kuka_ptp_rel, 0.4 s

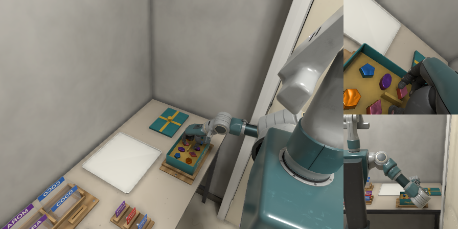R joints -43 41 28 122 39 -47 14, 345 -404 883, 9 -2 -100, 99 -13 9, 19, tips 15 23 124, 15 71 126, 7 43 69, -10 41 61, -22 40 55. Torso joints 787. Base. Camera 170 287 1628, 29 -72 -63, -92 -40 4

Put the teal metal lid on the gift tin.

PTP_REL {A1 10.94, A2 7.16, A3 -1.79, A4 -8.73, A5 1.71, A6 -6.36, A7 5.15}
GRIP(23.3)
SET_thumb({thumb_x -0.1, thumb_y -1.0, thumb_z 0.0})
SET_middle({middle_x 0.0, middle_y 0.7, middle_z 4.4})
SET_ring({ring_x 0.1, ring_y -0.3, ring_z 3.0})
SET_little({little_x -0.5, little_y 0.1, little_z 0.9})
